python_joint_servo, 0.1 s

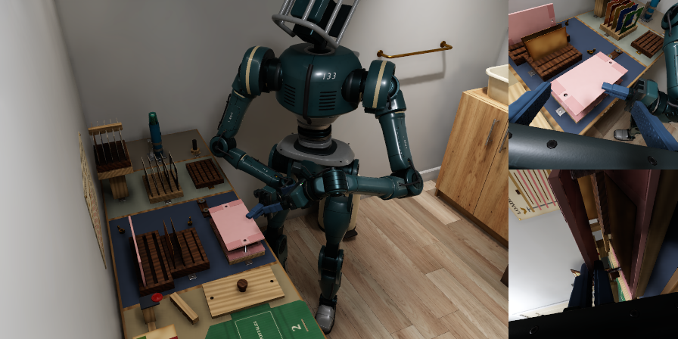R joints 16 22 -87 96 -66 -99 17, 372 -112 76, 95 -31 -6, -5 5 -100, 5. L joints 34 26 -38 102 -95 75 -54, 427 2 223, -7 -82 -57, -99 14 -6, 110. Torso joints 494. Base. Camera 1362 322 980, -77 -32 -55, -38 92 -1
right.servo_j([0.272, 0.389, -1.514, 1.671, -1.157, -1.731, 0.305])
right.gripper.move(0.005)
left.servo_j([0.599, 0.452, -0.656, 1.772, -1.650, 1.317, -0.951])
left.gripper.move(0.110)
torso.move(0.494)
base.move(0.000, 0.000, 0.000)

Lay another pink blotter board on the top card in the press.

right.servo_j([0.266, 0.387, -1.509, 1.662, -1.145, -1.719, 0.324])
right.gripper.move(0.000)
